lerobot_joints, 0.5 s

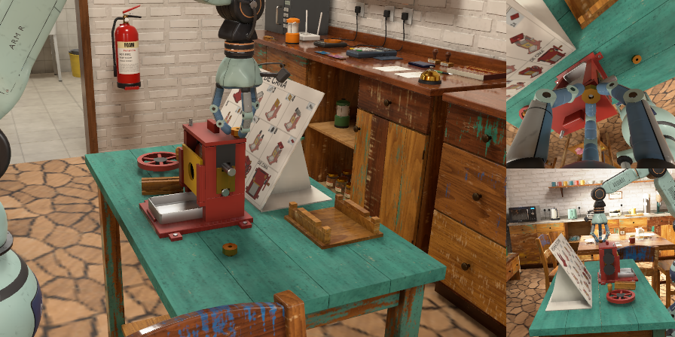R joints -10 13 92 -2 64 163, 469 85 210, 0 1 -100, -88 -47 -1, 24, tips 0 -19 147, 17 9 146, -18 11 146. Torso joints 206. Base. Camera 27 -997 540, 38 86 -34, 92 -40 2
{"j1.pos": -10.3, "j2.pos": 13.4, "j3.pos": 92.3, "j4.pos": -1.7, "j5.pos": 63.9, "j6.pos": 162.5, "grip.pos": 17, "thumb_x.pos": 0.0, "thumb_y.pos": -19.4, "thumb_z.pos": 146.6, "index_x.pos": 17.5, "index_y.pos": 8.9, "index_z.pos": 146.3, "middle_x.pos": -17.8, "middle_y.pos": 10.6, "middle_z.pos": 146.4, "t1.pos": 206.0, "forward.pos": 0.0, "left.pos": 0.0, "turn_left.pos": 0.0}

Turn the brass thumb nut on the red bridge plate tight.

{"j1.pos": -10.6, "j2.pos": 13.3, "j3.pos": 92.2, "j4.pos": -2.4, "j5.pos": 64.2, "j6.pos": 113.3, "grip.pos": 24, "thumb_x.pos": 0.0, "thumb_y.pos": -24.6, "thumb_z.pos": 146.9, "index_x.pos": 22.1, "index_y.pos": 11.1, "index_z.pos": 146.9, "middle_x.pos": -22.2, "middle_y.pos": 13.4, "middle_z.pos": 146.8, "t1.pos": 206.0, "forward.pos": 0.1, "left.pos": 0.0, "turn_left.pos": 0.0}
